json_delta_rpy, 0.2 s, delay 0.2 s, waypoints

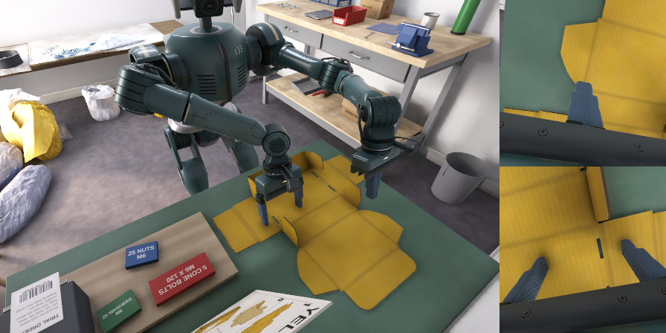R 551 -72 17, 24 0 -97, 0 -100 0, 100. L 666 112 83, 24 -1 -97, 1 -100 1, 0. Base. Camera 890 -380 580, -63 39 -67, 54 84 -1

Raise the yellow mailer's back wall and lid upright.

{"right": {"position": {"x": -0.5, "y": 0.7, "z": -8.5}, "rotation": {"roll": 0.1, "pitch": 0.5, "yaw": 0.6}}, "left": {"position": {"x": 1.3, "y": -0.6, "z": -2.5}, "rotation": {"roll": -0.9, "pitch": 0.1, "yaw": -0.1}}, "base": {"forward": 0.0, "left": 0.2, "turn_left": 0.0}}
